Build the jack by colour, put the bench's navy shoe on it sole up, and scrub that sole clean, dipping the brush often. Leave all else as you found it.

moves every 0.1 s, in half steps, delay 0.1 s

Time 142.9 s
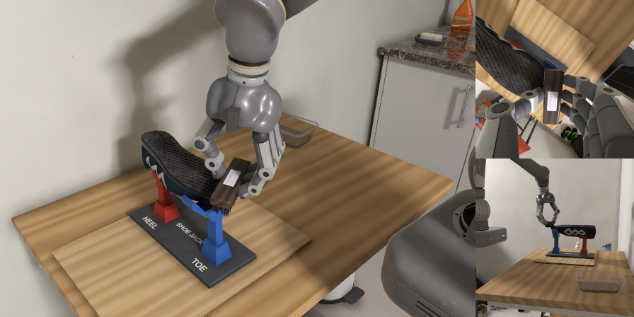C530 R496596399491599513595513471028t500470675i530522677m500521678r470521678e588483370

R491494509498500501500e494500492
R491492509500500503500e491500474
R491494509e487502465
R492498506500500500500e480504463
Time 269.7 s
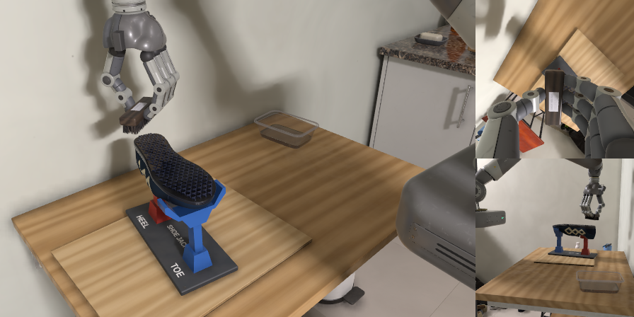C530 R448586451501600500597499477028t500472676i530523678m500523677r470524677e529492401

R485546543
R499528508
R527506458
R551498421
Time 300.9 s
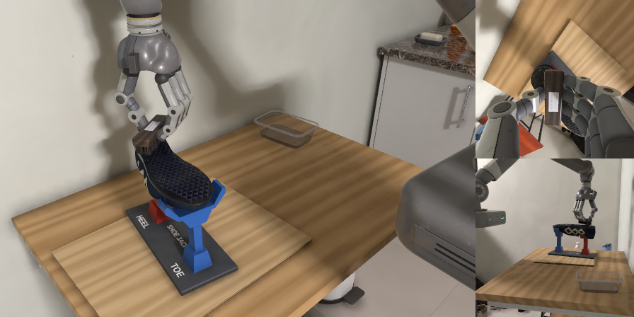C530 R453590444500600501597501475028t500472676i530522678m500523677r470524677e525491382

R440504598
R458508565
R489512518498500501500
R521508467497500500500
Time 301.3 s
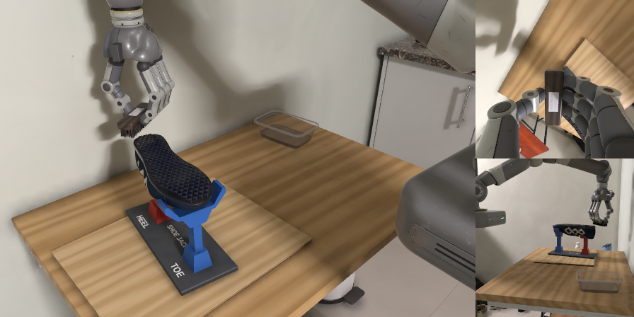C530 R445593457500600500597500475028t500472676i530522678m500523677r470524677e519503394

R545502430
R557498409
R560500399503500500500e554422428
R531496448
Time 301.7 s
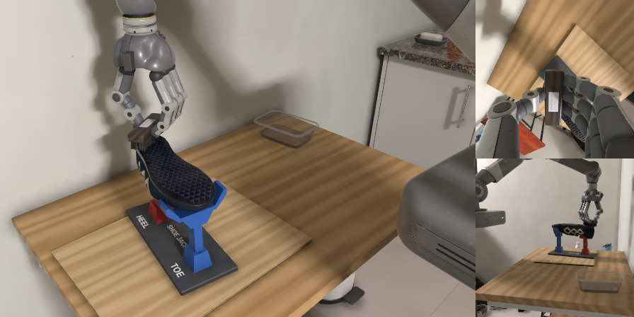C530 R456593439499600500597501475028t500472676i530522678m500523677r470524677e528488380

R480488534502500499500
R445488594500500500500
R438498605
R448504585
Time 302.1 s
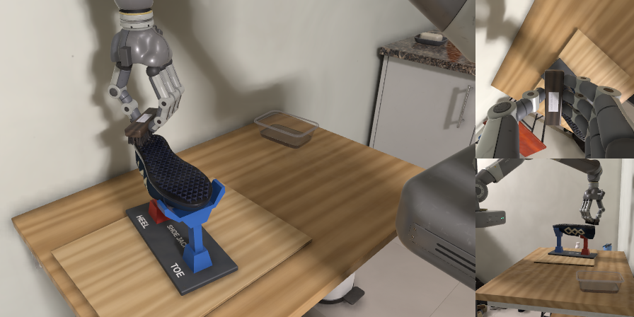C530 R448591453500600501597501475028t500472676i530522678m500523677r470524677e522497390

R476510538500500500500
R506514488497500500500
R538504443
R556498417
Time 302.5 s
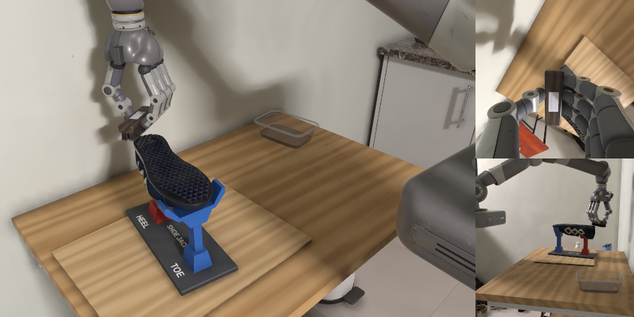C530 R448593452500600499597500475028t500472676i530522678m500523677r470524677e521498391

R560498402
R546498417502500499500
R502492496502498499500
R457486576502500499500
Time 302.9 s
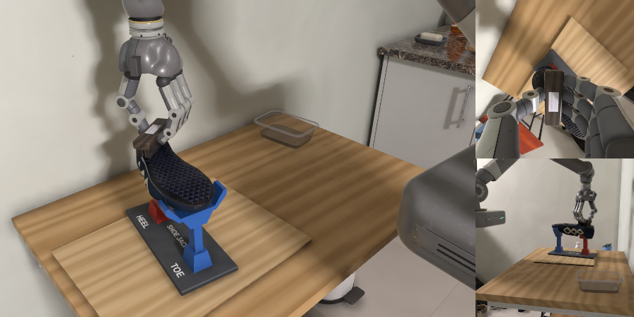C530 R456591439499600501597502475028t500472676i530522678m500523677r470524677e528487380

R439496609
R439504599
R464508556
R496512508497498500500
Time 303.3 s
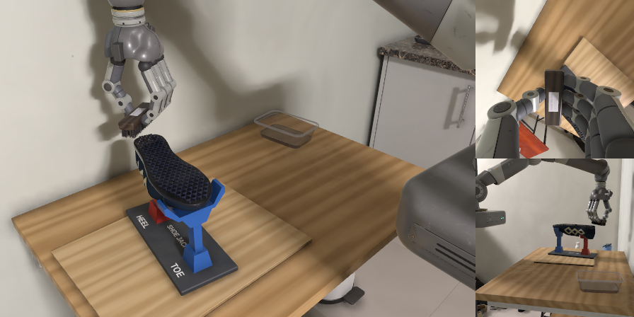C530 R445592458500600500597500475028t500472676i530522678m500523677r470524677e519503395

R527508458
R549500425
R561496401501500502500
R566500387
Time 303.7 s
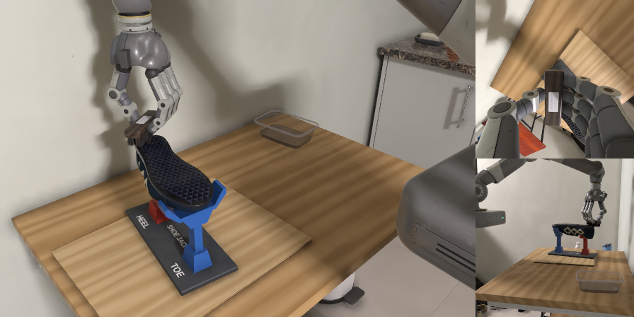C530 R454593443499600500597501475028t500472676i530522678m500523677r470524677e526491383

R568502379503500500500
R574502377
R555500415
R492492516502502499500
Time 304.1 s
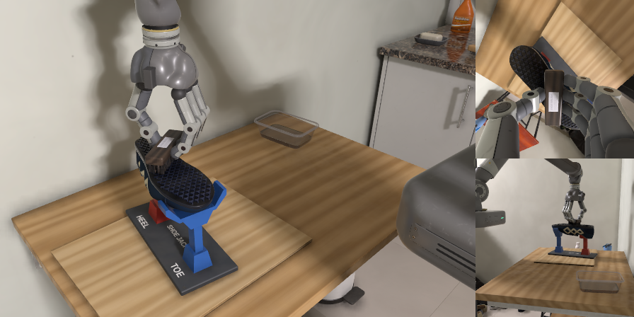C530 R468592420498600502597503476028t500472676i530522678m500523677r470524677e540476369

R437488600
R422492631498500497500
R432498627
R438500612498500501500
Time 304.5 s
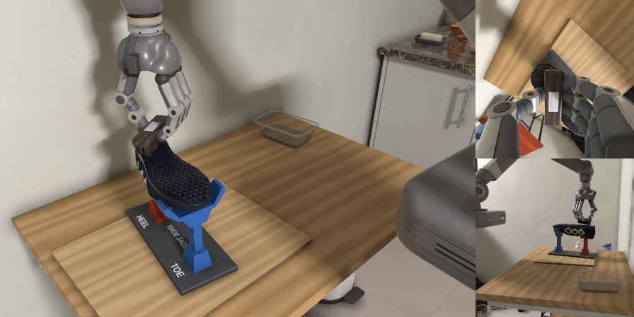C530 R454590444500600502597501475028t500472676i530522678m500523677r470524677e526490382

R440504598498500501500
R455508570
R487514522498500501500
R519510471498500501500
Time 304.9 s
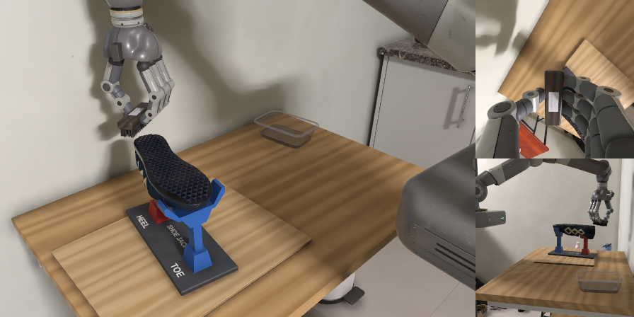C530 R445593457500600500597500475028t500472676i530522678m500523677r470524677e519503394

R543500434498500501500
R554496411
R558500400
R549502417502500499500
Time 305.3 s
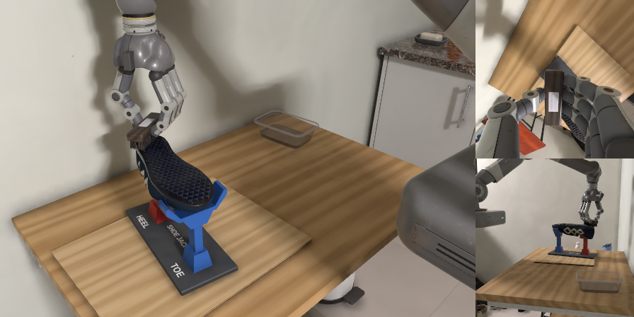C530 R456593440499600500597501475028t500472676i530522678m500523677r470524677e527488381

R527502458
hold
R500502503
hold
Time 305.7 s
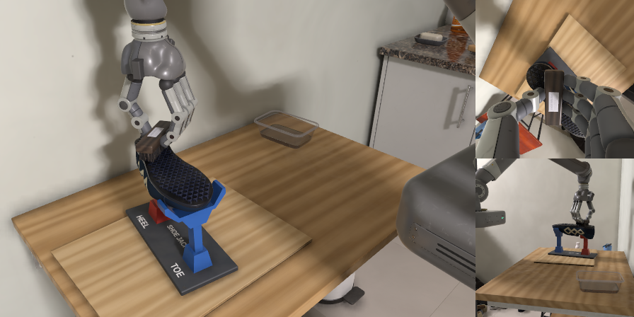C530 R459593435499600500597501475028t500472676i530522678m500523677r470524677e530485377

hold
hold
hold
R501476504500496500500
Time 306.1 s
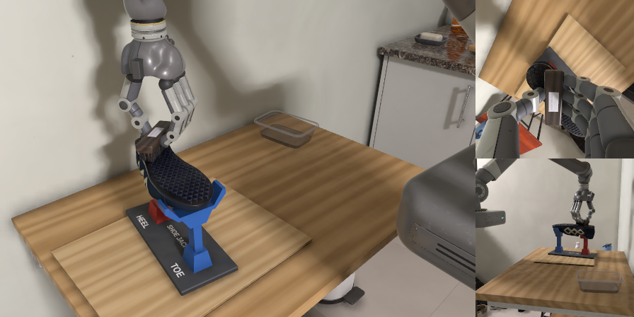C530 R459593435500600500597500475028t500472676i530522678m500523677r470524677e530485377

R503454510503492500500
R506456525507482502500
R508474539511472505500
R510488547514468505500
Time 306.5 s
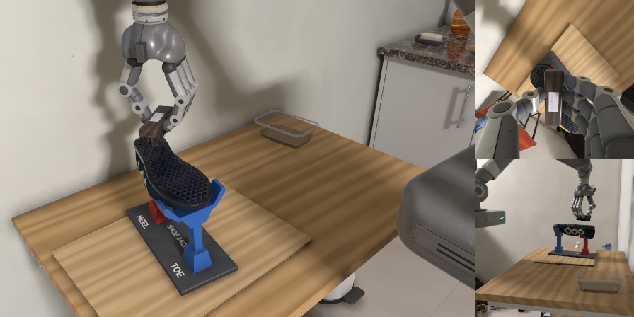C530 R460585440497600505599503488028t500472676i530522678m500523677r470524677e534482378

R510494547514466505500
R513494545514466505500
R516494545514468505500
R522494541514468505500
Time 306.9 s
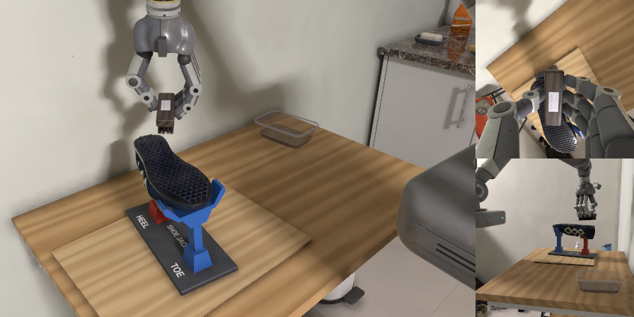C530 R463584450491599514599507514028t500472676i530522678m500523677r470524677e538478381

R527492537514466505500
R535492531514466505500
R541494529514466505500
R543494525514468505500
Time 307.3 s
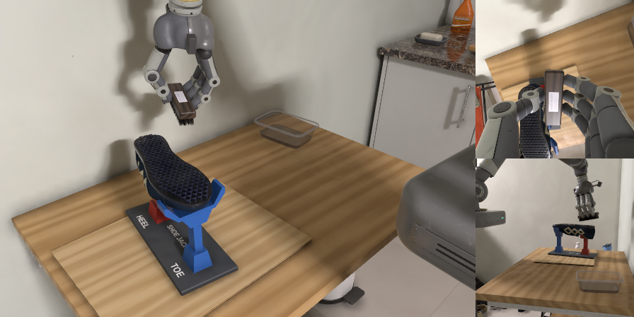C530 R470582458483596520591507540028t500472676i530522678m500523677r470524677e547473383

R548494525514468505500
R551494519514466505500i500487495m500486495
R556494519514466505500
R559494516514468505500
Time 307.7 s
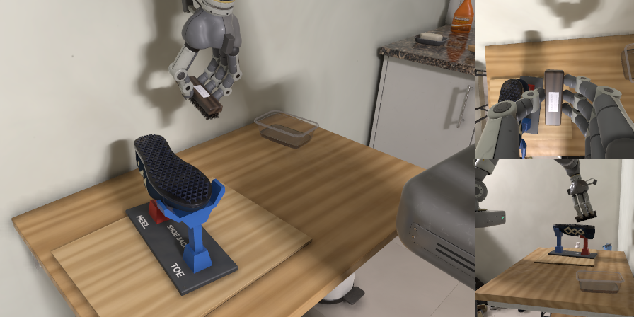C530 R481581463474593525577505563028t500472676i530522678m500523677r470524677e559467385

R561494515514468505500
R561494512511468505500
R558494512511470505500
R547496510510476503500
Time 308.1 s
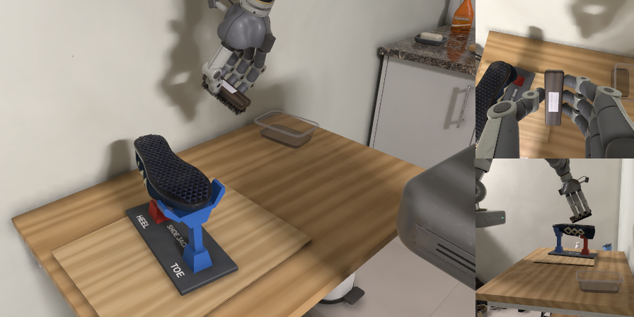C530 R494580466464589526560501580028t500472676i530522677m500523677r470524677e573462386

R535496507507482502500
R518498504503490500500
hold
hold
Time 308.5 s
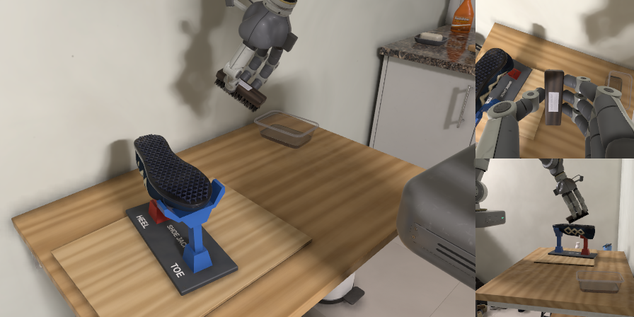C530 R498579467461588526553499585028t500472676i530522677m500523677r470524677e577461387

hold
R506480508
R512466523
R524488547500502500500
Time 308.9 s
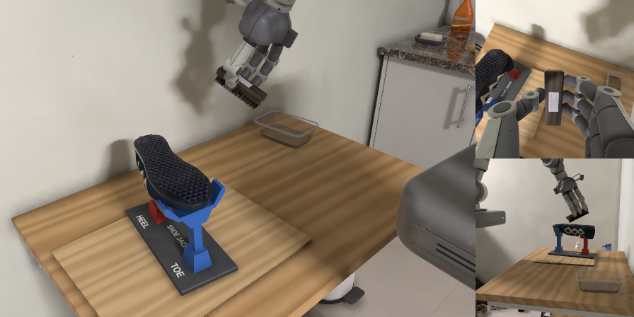C530 R500576469461588526553499585028t500472676i530522677m500523677r470524677e578461386

R533526572501506502500
R540548585501506502500
R541550587500506503500
R543548585501506502500
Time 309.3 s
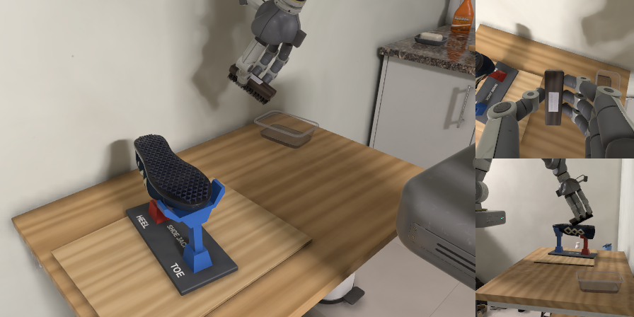C530 R508584486461588527556499583028t500472676i530522677m500523677r470524677e573464397

R541550584501506502500
R541552584501506502500
R543550585501506502500
R543550585501506502500
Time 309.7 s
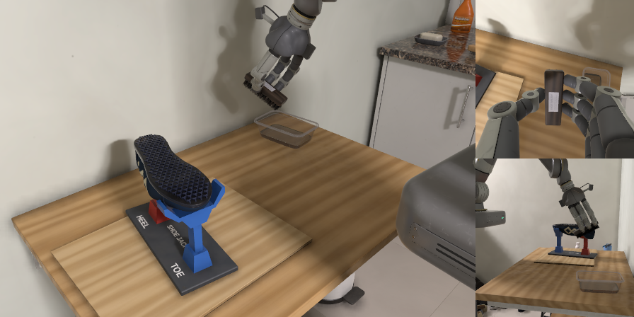C530 R517595505462588529560500580028t500472676i530522677m500523677r470524677e570472413

R541550584501508502500
R540550585501508502500
R540550585501506502500
R540548582502506503500
